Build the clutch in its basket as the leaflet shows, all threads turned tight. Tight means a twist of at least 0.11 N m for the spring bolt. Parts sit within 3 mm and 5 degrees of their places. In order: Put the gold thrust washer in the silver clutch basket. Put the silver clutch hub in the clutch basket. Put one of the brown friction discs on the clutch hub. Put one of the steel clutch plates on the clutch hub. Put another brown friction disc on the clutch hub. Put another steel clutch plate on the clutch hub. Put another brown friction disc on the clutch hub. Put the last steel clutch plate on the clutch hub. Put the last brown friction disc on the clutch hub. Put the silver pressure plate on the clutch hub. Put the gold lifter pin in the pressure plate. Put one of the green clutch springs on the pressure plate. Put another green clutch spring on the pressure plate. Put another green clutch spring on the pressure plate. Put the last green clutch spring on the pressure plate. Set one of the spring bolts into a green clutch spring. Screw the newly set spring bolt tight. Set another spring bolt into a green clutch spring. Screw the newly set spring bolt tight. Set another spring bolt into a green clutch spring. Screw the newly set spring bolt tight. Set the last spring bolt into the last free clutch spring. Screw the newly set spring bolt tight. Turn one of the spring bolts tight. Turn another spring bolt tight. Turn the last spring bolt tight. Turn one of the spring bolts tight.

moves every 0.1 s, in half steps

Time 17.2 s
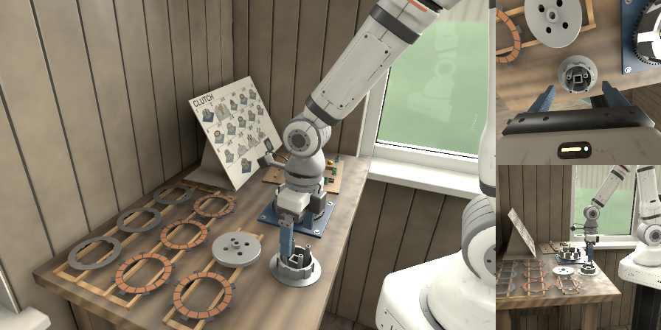C526 R526610384501600500556499583092e575476355

R500520498
hold
R500502500
hold
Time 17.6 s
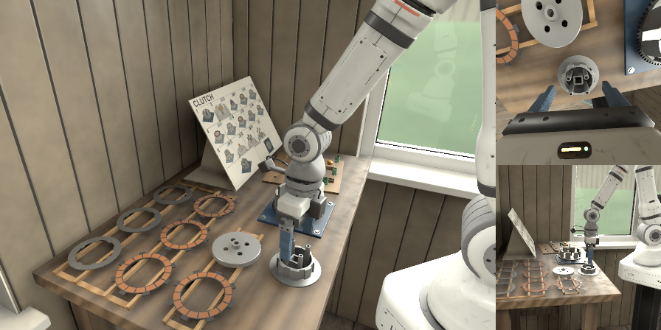C526 R526612383500600500556500583092e573477356

hold
hold
R500518500
R500538500
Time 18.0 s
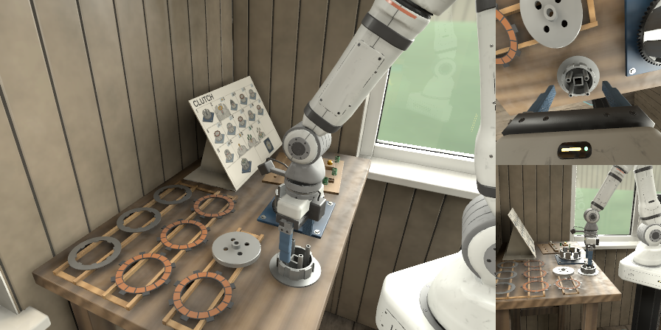C526 R526614383500600500556500583092e572477357

R498548500
R498546500
R500542500
R502536500
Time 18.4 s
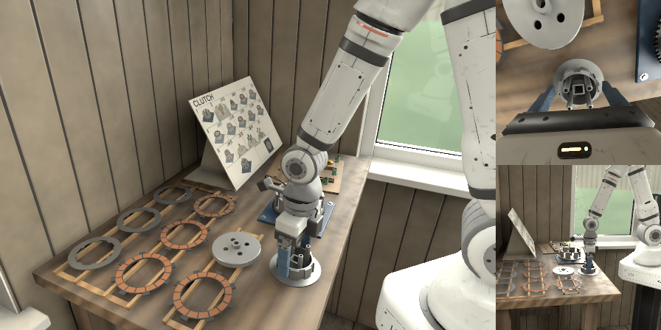C526 R526624383500600500556500583092e563481362

R500520500
hold
R500500500
R500500500500500500460
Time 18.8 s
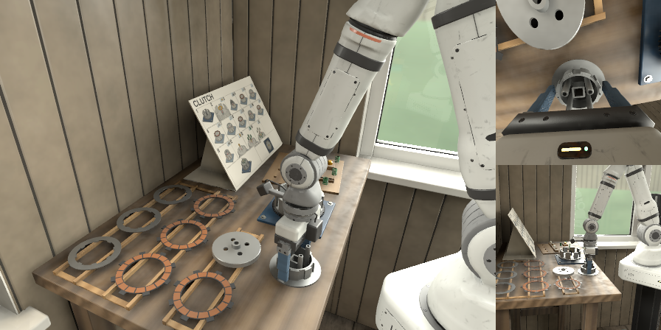C526 R526625383500600500556500583092e560482363

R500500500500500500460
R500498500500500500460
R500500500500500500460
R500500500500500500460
